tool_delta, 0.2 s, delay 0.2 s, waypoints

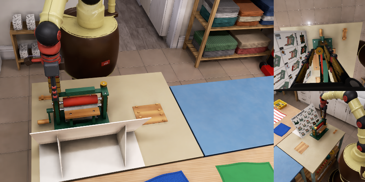R -249 807 827, 0 100 0, -24 0 97, 37. Base. Camera 1017, 7 68 73, 99 -11 0

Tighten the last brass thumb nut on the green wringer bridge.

R500500500500500391477 B501500500
